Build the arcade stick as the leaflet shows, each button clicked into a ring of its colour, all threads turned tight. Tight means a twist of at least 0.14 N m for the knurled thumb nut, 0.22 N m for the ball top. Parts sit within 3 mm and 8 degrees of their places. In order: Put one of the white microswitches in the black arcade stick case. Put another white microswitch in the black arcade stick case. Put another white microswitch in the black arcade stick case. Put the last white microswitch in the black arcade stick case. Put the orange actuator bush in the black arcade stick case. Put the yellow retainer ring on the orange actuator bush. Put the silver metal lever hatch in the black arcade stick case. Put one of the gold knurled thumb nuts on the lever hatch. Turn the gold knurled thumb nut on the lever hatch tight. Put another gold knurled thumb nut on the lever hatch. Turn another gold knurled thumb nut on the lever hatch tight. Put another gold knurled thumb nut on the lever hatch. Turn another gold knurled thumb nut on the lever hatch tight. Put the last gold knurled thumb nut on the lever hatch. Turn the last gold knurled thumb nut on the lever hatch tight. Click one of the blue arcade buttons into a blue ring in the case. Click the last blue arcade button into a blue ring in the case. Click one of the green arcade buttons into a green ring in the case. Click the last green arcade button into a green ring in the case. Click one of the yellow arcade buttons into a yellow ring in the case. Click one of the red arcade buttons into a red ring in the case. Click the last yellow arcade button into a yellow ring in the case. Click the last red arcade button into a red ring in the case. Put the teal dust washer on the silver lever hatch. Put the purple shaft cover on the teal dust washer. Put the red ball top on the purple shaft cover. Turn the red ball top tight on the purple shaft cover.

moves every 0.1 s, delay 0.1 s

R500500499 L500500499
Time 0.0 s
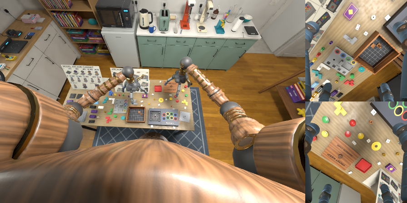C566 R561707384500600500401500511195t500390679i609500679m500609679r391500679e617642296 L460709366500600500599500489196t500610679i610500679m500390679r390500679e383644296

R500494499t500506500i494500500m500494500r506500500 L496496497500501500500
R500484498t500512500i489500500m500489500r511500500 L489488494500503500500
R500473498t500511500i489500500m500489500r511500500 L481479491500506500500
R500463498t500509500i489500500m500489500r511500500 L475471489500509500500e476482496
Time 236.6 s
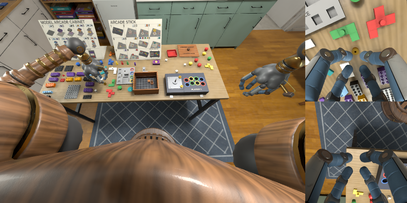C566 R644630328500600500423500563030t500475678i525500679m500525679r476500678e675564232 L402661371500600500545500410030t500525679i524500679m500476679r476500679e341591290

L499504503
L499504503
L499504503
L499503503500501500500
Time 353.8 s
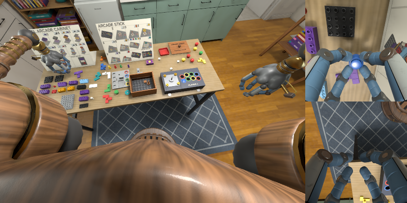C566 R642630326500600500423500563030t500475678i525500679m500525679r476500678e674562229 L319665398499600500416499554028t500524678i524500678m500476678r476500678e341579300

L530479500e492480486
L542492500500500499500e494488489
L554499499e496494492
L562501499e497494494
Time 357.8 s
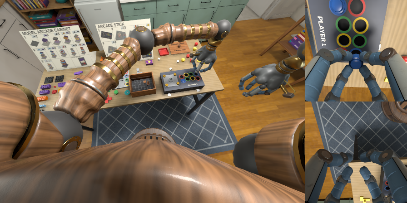C566 R641630326500600500423500563030t500475678i525500679m500525679r476500678e672562230 L590652386499600500416500554028t500524678i524500678m500476679r477500678e487575356

L499515503m500510495r511501495
hold
hold
L498502501500500499500
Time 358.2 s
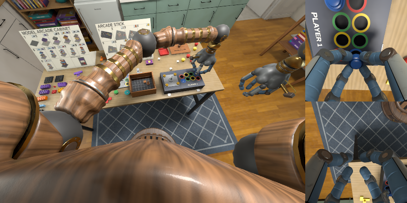C566 R641630326500600500423500563030t500475678i525500679m500525679r476500678e672562230 L590656386500600500416500554028t500524678i524500678m500476678r476500678e490577355

hold
hold
L499501501
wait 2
L500500500
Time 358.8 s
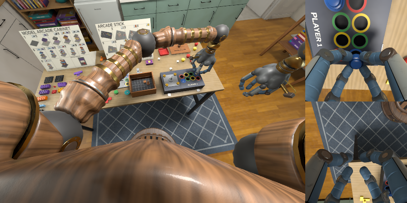C566 R641630326500600500423500563030t500475678i525500679m500525679r476500678e672562230 L590656386501600500416500554028t500524678i524500678m500476678r476500678e489577355

hold
hold
hold
L498507501
L498512501
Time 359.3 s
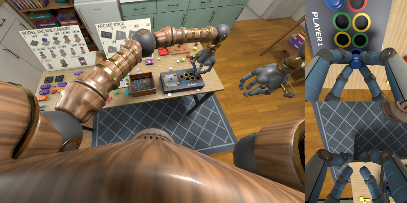C566 R641630326500600500423500563030t500475678i525500679m500525679r476500678e672562230 L590657386501600500416500554028t500524678i524500678m500476678r476500678e489578355

L498515501
L499514500
L499509500
hold
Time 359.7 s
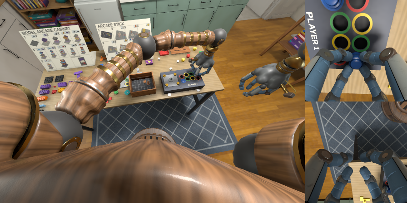C566 R641630326500600500423500563030t500475678i525500679m500525679r476500678e672562229 L590662386501600500416500554028t500524678i524500678m500476678r476500678e489581354

hold
Lt500494497i492501496m501507496r508500496
Lt500498499i497500499m500502499r503500499
L499501501t500501500i501500500m500499500r499500500
Lt500502500i501500500m500499500r499500500
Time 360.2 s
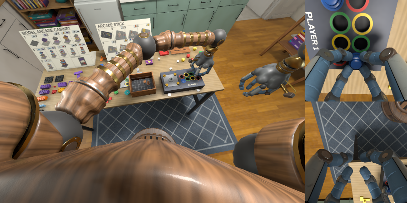C566 R641630326500600500423500563030t500475678i525500679m500525679r476500678e672562230 L590662386501600500416500554030t500525678i525500679m500475679r476500679e489581355

Lt500502500i502500500m500498500r498500500
Lt500502500i502500500m500498500r498500500
Lt500503500i504500500m500496500r496500500
Lt500503500m500496500r496500500
Li503500500
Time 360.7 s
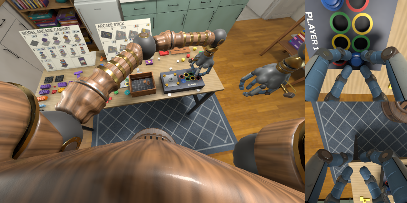C566 R641630326500600500423500563030t500475678i525500679m500525679r476500678e672562230 L590661386501600500416500554035t500528679i528500679m500473679r473500679e489581355

Lt500502500m500498500r498500500
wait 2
L499501501
hold
L499500501
L499496501
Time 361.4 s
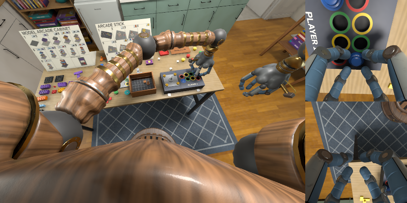C566 R641630326500600500423500563030t500475678i525500679m500525679r476500678e672562230 L590661386501600500416500554042t500531679i530500679m500470679r470500679e489580355

L499492501t500498500i497500500m500502500r503500500
L499491501t500492500i492500500m500508500r508500500
L500492502t500489500i488500500m500511500r512500500
L500496502t500489500i488500500m500512500r512500500
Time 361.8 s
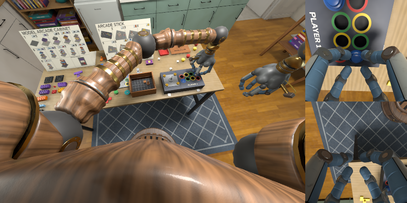C566 R641630326500600500423500563030t500475678i525500679m500525679r476500678e672562230 L591657386501600500416500554029t500524679i524500679m500475679r476500679e489579355

L499500501499500501500t500488500i488500500m500512500r512500500
Lt500498499i495500498m500504498r505500498
L499501500500500500500t500494497i491500495m500509495r510500495
Lt500497500i497500500m500503500r503500500
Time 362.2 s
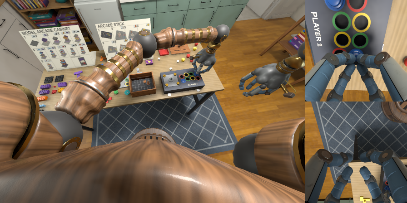C566 R641630326500600500423500563030t500475678i525500679m500525679r476500678e672562230 L591657386500600500416500554011t500516678i513500677m500486677r487500677e490578355

L498501501t500497500i496500499m500503500r504500499
Lt500496498i493500497m500506497r506500497
Lt500499500i500500501m500501500r500500501
L499502501t500498499i497500499m500503499r503500499
L499506501t500501501i501500501m500499501r499500501
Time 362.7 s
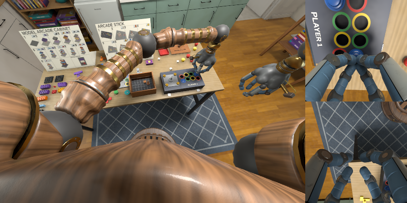C566 R641630326500600500423500563030t500475678i525500679m500525679r476500678e672562230 L591657386500600500416500554007t500514679i512500679m500487678r488500679e490578355

L499511501t500497499i496500498m500504498r504500498
L499512501t500499500i501500500m500501500r499500500
L499511501t500498498i496500498m500503498r504500498e510501494
L499512501t500497498i496500498m500504498e510501494
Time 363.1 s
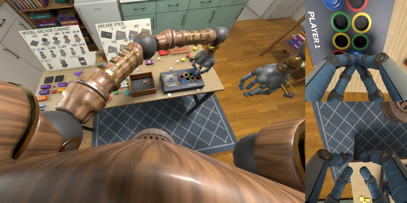C566 R641630326500600500423500563030t500475678i525500679m500525679r476500678e672562230 L591660387500600500416500554007t500513679i511500678m500487678r489500678e490580354

L499515501e511503494
L499515501
L498514501t500495498i493500497m500508496r507500497
L498508501t500492496i489500494m500511494r511500494
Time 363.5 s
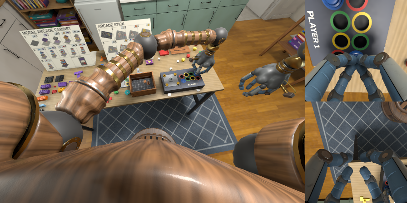C566 R641630327500600501423500563030t500475678i525500679m500525679r476500678e673562230 L591660387500600500416500554007t500513678i511500677m500487678r490500677e491579355

L498502501
L498496501i490500495
L498492500
L499492500t500494496r509500495
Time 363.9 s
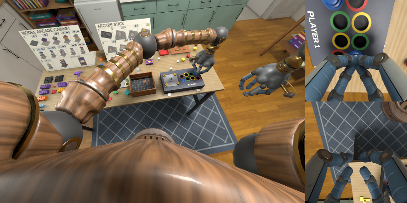C566 R641630326500600500423500563030t500475678i525500679m500525679r476500678e672562229 L590658386500600500416500554005t500512678i509500677m500488678r491500677e490578355

Lt500493496
hold
hold
hold
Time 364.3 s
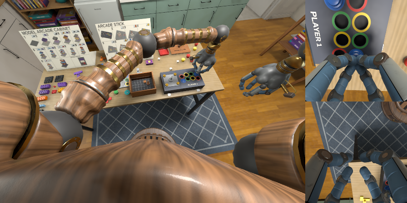C566 R641630326500600500423500563030t500475678i525500679m500525679r476500678e672562229 L591657386500600500416500554005t500512678i509500677m500488678r491500677e490578355

L498489501t500494497i491500495
L497477501t500499498i498500497m500504496r502500497
L488468499t500510500i511500500m500491499r489500500e493481505
L476469496t500517501i520500502m500483501r480500502e481481511
L459482492t500516502i520500503m500483502r480500503e464489516
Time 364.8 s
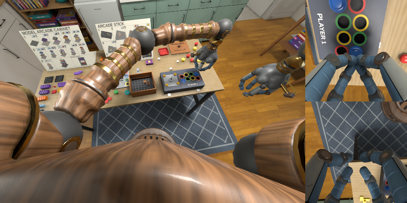C566 R641630326500600500423500563030t500475678i525500679m500525679r476500678e672562230 L589648386500600500416500554009t500514677i511500676m500486677r489500676e486574357

L445498489t500510501i514500502e449500517
L435506488e441506515
L432508487r498500500e440507511
L432508486e441504507
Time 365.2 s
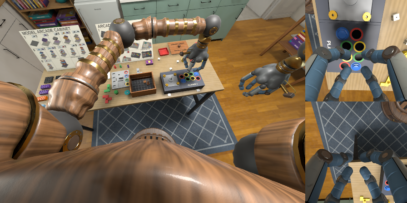C566 R641630326500600500423500563030t500475678i525500679m500525679r476500678e672562229 L564644380501600501416500554041t500530679i530500679m500470679r469500679e454574366

L432508485e443503503
L431508486e442503499
L431508486e443504495
L431508486e442505491
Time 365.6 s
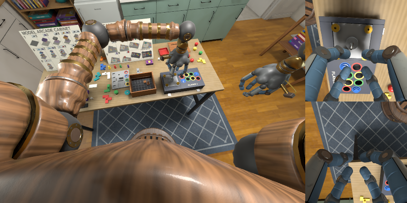C566 R641630326500600500423500563030t500475678i525500679m500525679r476500678e672562229 L539646374501600501416500554042t500531679i531500679m500469679r469500679e432575366

L432508486e444502488
L432508486e444501484
L431508486e442500479
L431508486e443500475
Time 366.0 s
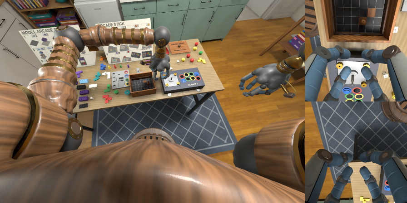C566 R641630326500600500423500563030t500475678i525500679m500525679r476500678e673562229 L510648368501600501416500554042t500531679i531500679m500469679r469500679e403577360

L432508487e443498471
L432509486e445495467
L431508486
L431507486
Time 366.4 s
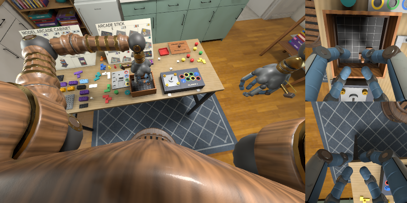C566 R641630326500600500423500563030t500475678i525500679m500525679r476500678e673562229 L481651361501600501416500554042t500531679i531500679m500469679r469500679e376578345

L432507487
L433508487e453491448
L435508487e459487447
L442507488e466488450
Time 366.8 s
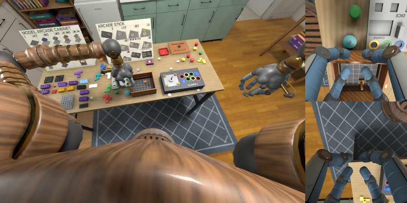C566 R642630326500600501423500563030t500475678i525500679m500525679r476500678e673562229 L448654354501600501416500554042t500531679i531500679m500469679r469500679e347575314

L451507490e475491457
L467511494e485496472
L482515498e494500488
L493513500
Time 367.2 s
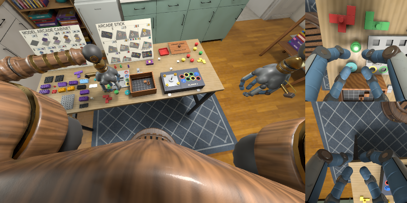C566 R642630327500600501423500563030t500475678i525500679m500525679r476500678e673563230 L430657350500600500416500554042t500531679i531500679m500469679r469500679e339575299

hold
hold
hold
L500511501
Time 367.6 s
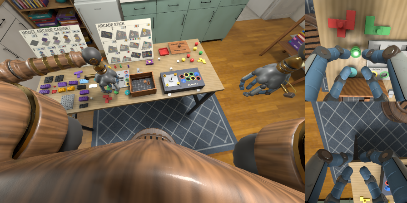C566 R642630327500600500423500563030t500475678i525500679m500525679r476500678e673562230 L429659350500600500416500554042t500531679i531500679m500469679r469500679e339575298

L501522501
L502525501
L501523502
L500521501
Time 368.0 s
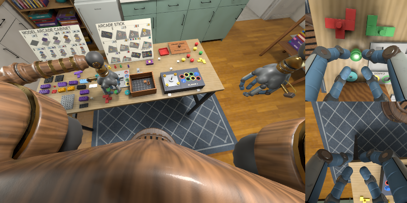C566 R642630327500600500423500563030t500475678i525500679m500525679r476500678e673562230 L430667350500600500416500554042t500531679i531500679m500469679r469500679e340581299

L499518501
L499511501
hold
hold
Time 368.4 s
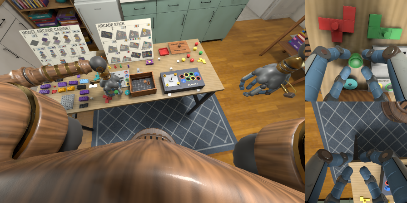C566 R642630327500600500423500563030t500475678i525500679m500525679r476500678e673562230 L430672350500600500416500554042t500531679i531500679m500469679r469500679e341583299

Lt500497500i497500500m500503500r503500500
Lt500495500i495500500m500505500r505500500
Lt500495500m500505500r505500500
Lt500495500i495500500m500506500r505500500
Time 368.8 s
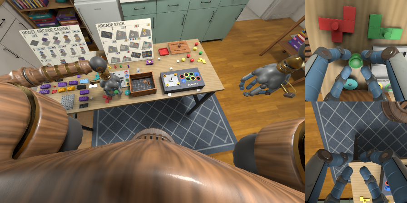C566 R642630327500600500423500563030t500475678i525500679m500525679r476500678e673562230 L430672350500600500416500554034t500526679i527500679m500473679r473500679e341583299

Lt500498500i498500500m500502500r502500500
Lt500497499i495500498m500505498r505500498
Lt500494496i491500495m500509494r509500495
Lt500492496i488500494m500512494r512500494
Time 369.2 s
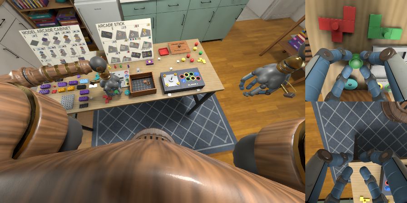C566 R642630327500600500423500563030t500475678i525500679m500525679r476500678e673562230 L430672350500600500416500554030t500525679i525500679m500475679r475500679e341583299

Lt500493496i489500495r510500495
Li490500495
Lt500495497i492500496m500508496r508500496
Lt500496498i494500497m500507497r506500497
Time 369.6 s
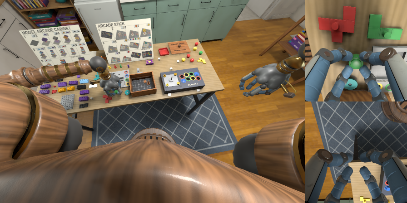C566 R642630327500600500423500563030t500475678i525500679m500525679r476500678e673562230 L430672350500600500416500554029t500524678i524500678m500476678r476500678e341583299

hold
Lr506499497
Lm501507497
hold
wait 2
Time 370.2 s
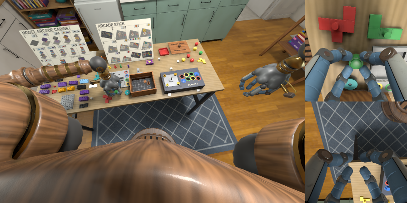C566 R642630327500600500423500563030t500475678i525500679m500525679r476500678e673562230 L430672350500600500416500554029t500524678i525500678m500476678r476500678e341583299

L499490501
L500477501
L500463501
L503456502t500495498i492500497m500508496r507500497
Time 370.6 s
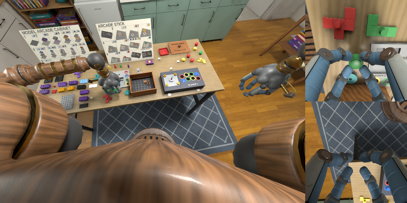C566 R642630327500600500423500563030t500475678i525500679m500525679r476500678e673562230 L430665349500600500416500554029t500524678i525500678m500476678r476500678e340580299

L517460505t500494497i492500496r508500496
L534470508500499500500t500493497i490500496m500510495r509500496e519483542
L551484511i490500495e531493558
L562495512499499499500e544500567
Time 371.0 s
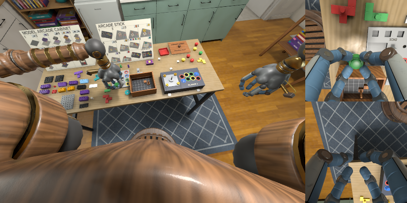C566 R642630327500600500423500563030t500475678i525500679m500525679r476500678e673563230 L444648353500600501415499553029t500524678i524500678m500476678r476500678e347572314

L567500513499498499500
L567500512m501510495
L567499512500499500500
L567499512500499499500e567500554
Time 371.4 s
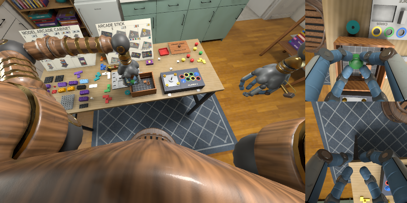C566 R642630326500600500423500563030t500475678i525500679m500525679r476500678e673562229 L473647357499600500414500551029t500524678i524500678m500476678r476500678e370575340

L567499512500499499500
L566499513501498499500
L566499513e571498535
L567499513500499499500e573496530
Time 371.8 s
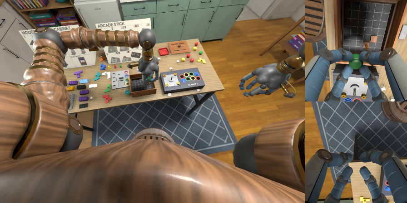C566 R641630326500600500423500563030t500475678i525500679m500525679r476500678e673562229 L503646362499600500413499549029t500524678i524500678m500476678r476500678e398575358

L567499513500499499500e573498524
L566500513501499499500e571499518
L566499513501498498500e571497513
L567499513e574494509
